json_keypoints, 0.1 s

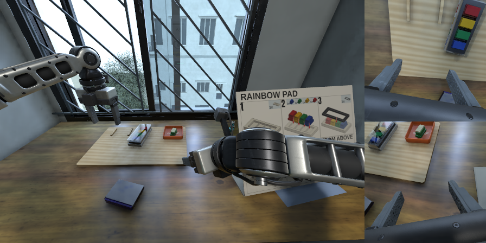R 410 48 101, 56 46 -69, 63 -78 0, 80. L 459 406 139, 0 0 -100, 12 -99 0, 80. Base. Camera 127 24 378, 84 23 -50, 26 -96 0
{"right": {"points": [342.8, -6.5, 183.5, 378.5, 87.0, 100.6, 441.6, 9.4, 100.6]}, "left": {"points": [458.7, 405.5, 259.4, 465.1, 356.2, 139.2, 452.6, 455.9, 139.6]}, "base": [0.0, 0.0, 0.000]}

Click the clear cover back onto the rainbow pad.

{"done": true}
